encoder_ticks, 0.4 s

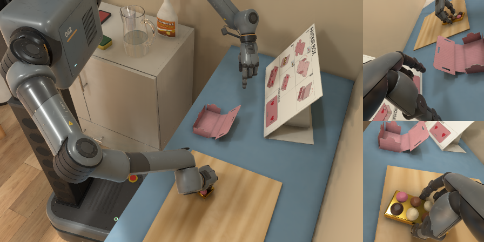R joints 56 52 -89 84 109 -26 -26, 536 -138 23, -23 12 -97, 60 80 -4, 31, tips 16 14 123, 26 78 125, 6 44 71, -13 40 63. L joints 76 64 -126 64 9 45 64, 612 313 144, 3 -7 -100, -38 92 -8, 61, tips 17 7 123, 28 -99 125, 6 -44 75, -13 -40 66. Torso joints 738. Base. Camera 658 -809 1136, -17 63 -76, 96 26 0
2684,2641,1039,3008,3294,1757,1748,31,16,14,123,26,78,125,6,44,71,-13,40,63,2918,2776,619,2781,2145,2563,2778,61,17,7,123,28,-99,125,6,-44,75,-13,-40,66,738,0,0,2048

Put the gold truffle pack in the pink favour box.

2690,2645,1035,3015,3290,1757,1757,16,18,29,121,25,61,122,6,44,67,-13,40,59,2918,2776,619,2782,2145,2563,2778,61,17,7,123,28,-99,124,6,-44,75,-13,-40,67,738,0,0,2048
